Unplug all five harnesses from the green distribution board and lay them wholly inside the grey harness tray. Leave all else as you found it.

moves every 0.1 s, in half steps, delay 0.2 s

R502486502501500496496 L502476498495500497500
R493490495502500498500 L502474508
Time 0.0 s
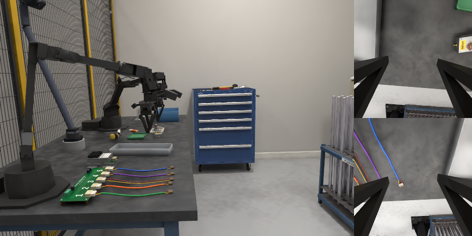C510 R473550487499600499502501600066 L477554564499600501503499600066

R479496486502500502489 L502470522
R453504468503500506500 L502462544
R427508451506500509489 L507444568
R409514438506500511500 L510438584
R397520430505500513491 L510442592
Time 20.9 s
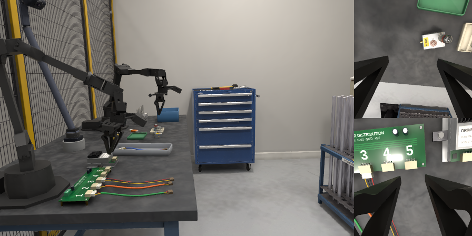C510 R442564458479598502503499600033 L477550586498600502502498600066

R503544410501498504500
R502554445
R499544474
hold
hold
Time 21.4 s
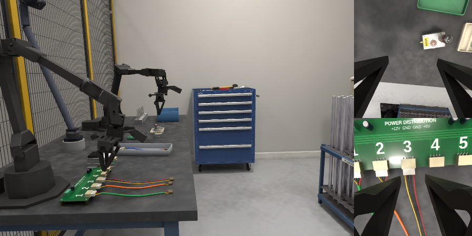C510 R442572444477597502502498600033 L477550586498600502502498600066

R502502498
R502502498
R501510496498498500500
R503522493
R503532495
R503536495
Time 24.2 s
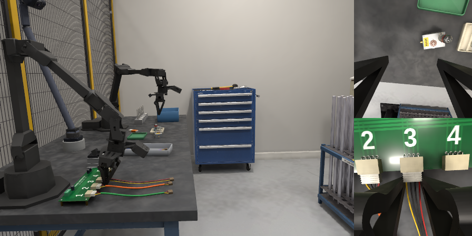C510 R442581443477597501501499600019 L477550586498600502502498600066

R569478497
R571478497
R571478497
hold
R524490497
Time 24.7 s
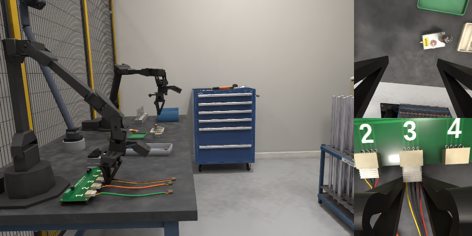C510 R448580443483598502502498600019 L477550586498600502502498600066

hold
hold
R518476499499500494500
R527454501499502494500
R541418502498506492500
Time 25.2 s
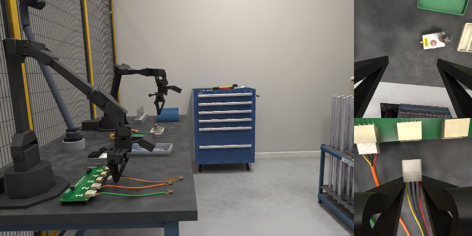C510 R451579443486599502502498600019 L477550586498600502502498600066

R556386506500508488500
R567370511499510484500
R571366519499510484500
R561370533497510484500
R548374548497510484500
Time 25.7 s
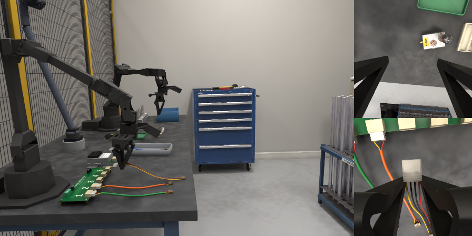C510 R459564444489599502507499600019 L477550586498600502502498600066

R531382565497510482500
R515390581499510482500
R504398597499510482500
R499406612499508482500
R498416625499508484500
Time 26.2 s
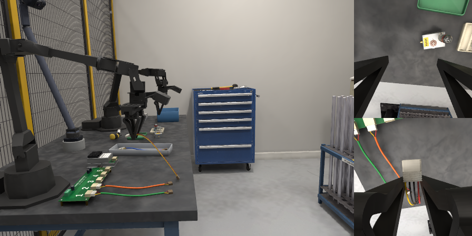C510 R466544455496600500516500599019 L477550586498600502502498600066

R495424633501506484500
R496438637500506488500
R496450639500504490500
R497460643500504492500
R495468644
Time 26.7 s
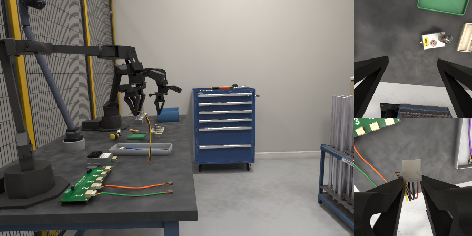C510 R464531480504600499523500597019 L477550586498600502502498600066

R495476642
R495482635
R496490625
R497498611
R498516594
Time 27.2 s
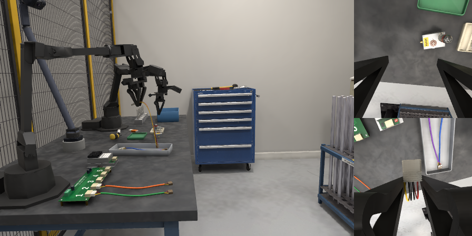C510 R463528508506600499525500597019 L477550586498600502502498600066

R495534578
R481560563
R465578552
R442596538
R428606528502498500500
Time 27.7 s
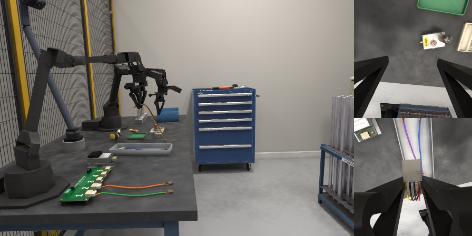C510 R460536525506600499525500597019 L477550586498600502502498600066

R418606520505498505500
R416600516508498511500
R421596515511500516500
R432592515512500518500
R451588511509502515500
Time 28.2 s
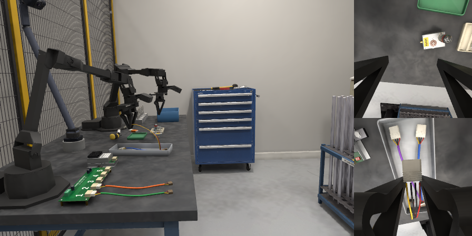C510 R445561529501600498524502597019 L477550586498600502502498600066

R471582508506500511500
R487562505
R495540505
R499520504
hold
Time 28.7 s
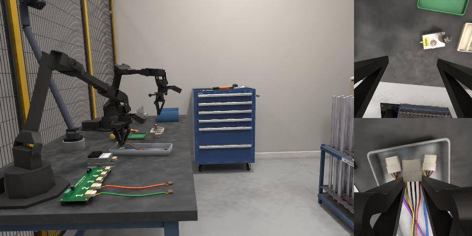C510 R437578531492600502524500597019 L477550586498600502502498600066

hold
hold
R500496502502500500510
R500496502502500500509
hold
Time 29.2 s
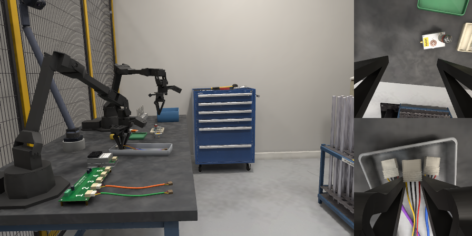C510 R437579531492600503524500597022 L477550586498600502502498600066

hold
R500492502502500500505
R500470502
R500442500
R503400493
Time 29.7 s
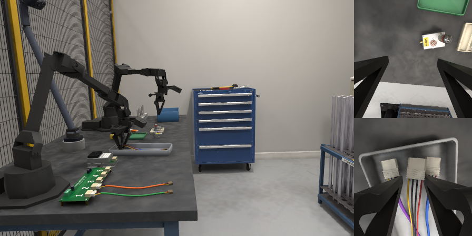C510 R437579531492600502524500597032 L477550586498600502502498600066

R508364486
R513372449508498498500
R515404410508494498500
R514444373506492501500
R511472357507492503500
